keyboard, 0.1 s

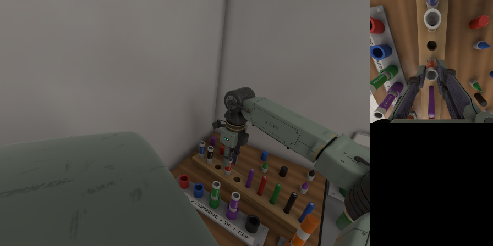R 165 464 491, 0 100 0, 71 0 70, 22. Base. Camera 1364, 0 52 85, 100 0 0

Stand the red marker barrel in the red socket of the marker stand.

> r2 x5
